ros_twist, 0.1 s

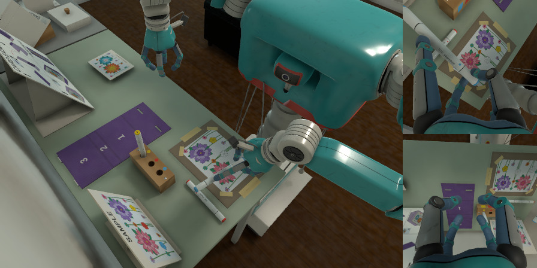R 411 -246 245, 0 3 -100, 70 71 2, 43, tips 0 -28 123, 28 0 123, 0 28 123, -28 0 123. L 430 79 131, 10 -49 -87, -13 -87 48, 9, tips 0 11 123, 85 0 118, 0 -12 124, -86 0 117. Base. Camera 766 254 740, -43 -41 -80, -72 70 3

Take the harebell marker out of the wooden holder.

right_twist: {linear: {x: 0.026, y: 0.217, z: 0.086}, angular: {x: 0.41, y: 0.05, z: 0.12}}
right_gripper: {position: 0.043}
right_thumb: {thumb_x: 0.000, thumb_y: 0.000, thumb_z: 0.000}
right_index: {index_x: 0.000, index_y: 0.000, index_z: 0.000}
right_middle: {middle_x: 0.000, middle_y: 0.000, middle_z: 0.000}
right_ring: {ring_x: 0.000, ring_y: 0.000, ring_z: 0.000}
left_twist: {linear: {x: -0.011, y: 0.066, z: 0.046}, angular: {x: -0.34, y: -0.57, z: -0.80}}
left_gripper: {position: 0.000}
left_thumb: {thumb_x: 0.000, thumb_y: 0.000, thumb_z: 0.000}
left_index: {index_x: 0.000, index_y: 0.000, index_z: 0.000}
left_middle: {middle_x: 0.000, middle_y: 0.000, middle_z: 0.000}
left_ring: {ring_x: 0.000, ring_y: 0.000, ring_z: 0.000}
cmd_vel: {linear: {x: 0.000, y: 0.000}, angular: {z: 0.00}}
